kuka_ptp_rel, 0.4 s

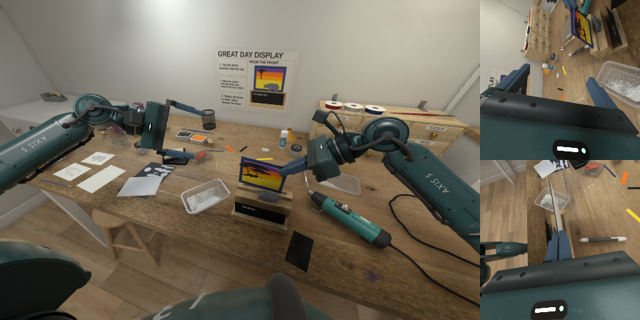R joints 59 36 -46 109 -86 74 -23, 445 -25 167, 5 76 -64, 100 -8 -3, 1. L joints 39 74 -25 115 -60 51 -111, 464 224 232, 44 -80 -41, -42 22 -88, 110. Torso joints 267. Base. Camera 114 19 447, 77 17 -61, 22 -98 0

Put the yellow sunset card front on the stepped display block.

R: PTP_REL {A1 -0.18, A2 0.08, A3 -0.06, A4 -0.09, A5 -0.01, A6 -0.12, A7 -0.25}
R: GRIP(0.4)
L: PTP_REL {A1 0.06, A2 -0.08, A3 -0.04, A4 -0.06, A5 -0.06, A6 0.06, A7 0.03}
